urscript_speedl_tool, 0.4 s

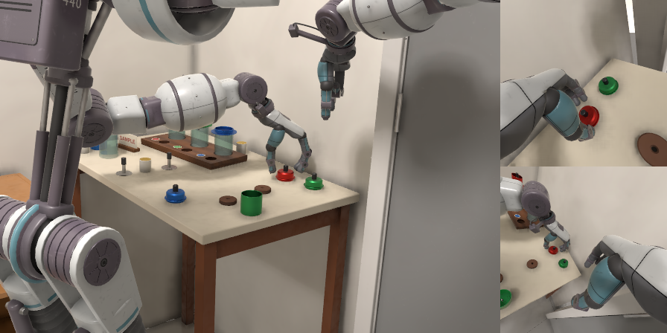R 201 317 1499, -1 100 0, 25 1 97, 50, tips 21 10 153, 21 106 155, 9 54 93. L 126 541 1735, 0 100 -1, -95 -1 -32, 60, tips 21 -16 154, 33 -97 155, 9 -97 155. Base. Camera 581, 1 30 95, 100 -4 0

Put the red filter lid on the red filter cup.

speedl(in_tool([0.000, 0.000, 0.000, 0.00, 0.00, 0.00]), a=5) # right
rq_move(147) # right
set_thumb([0.000, 0.000, 0.000]) # right
set_index([0.000, 0.000, 0.000]) # right
set_middle([0.000, 0.000, 0.000]) # right
speedl(in_tool([0.001, 0.000, 0.022, 0.00, 0.00, 0.00]), a=5) # left
rq_move(153) # left
set_thumb([0.000, -0.015, 0.000]) # left
set_index([0.000, 0.015, 0.000]) # left
set_middle([0.000, 0.016, 0.000]) # left
set_base([0.000, 0.000, 0.000])
